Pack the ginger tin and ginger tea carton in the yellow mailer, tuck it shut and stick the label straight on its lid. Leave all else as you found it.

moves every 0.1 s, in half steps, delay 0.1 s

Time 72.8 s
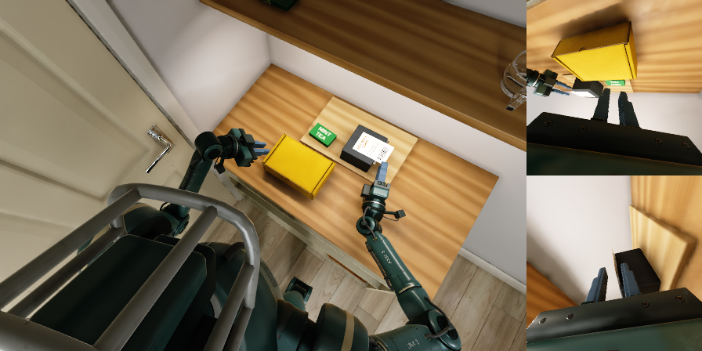C568 R572715339534502594499600498026e570682221 L476697347561574527460500591016e400703293

R508500520
R506500512
hold
hold
hold
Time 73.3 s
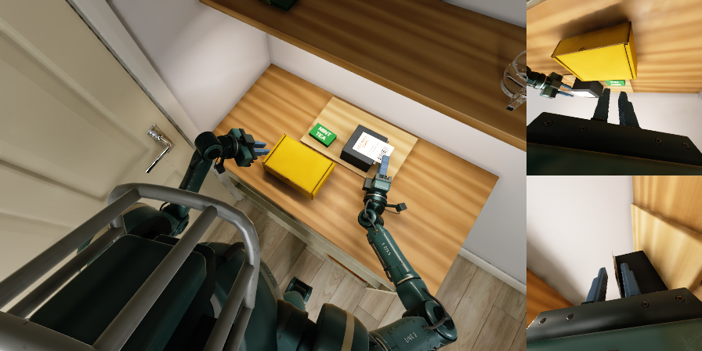C568 R574715343534502594499600498026e569682225 L476697347561574527460500591016e400703293

R500500500500500500474
hold
hold
hold
hold
hold
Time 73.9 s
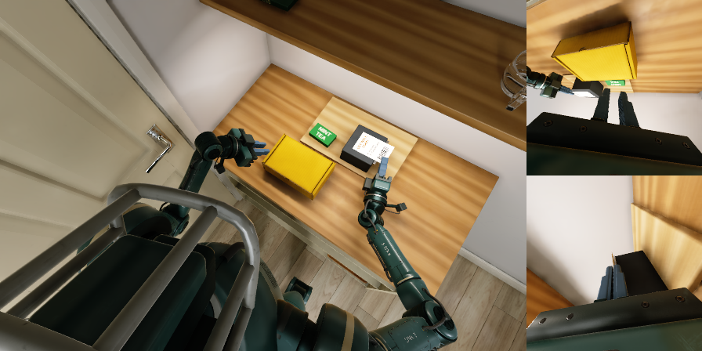C568 R574715343534502594499600498000e569682225 L476697347561574527460500591016e400703293

hold
hold
R498482500
R498464502
R498454502
R498454502
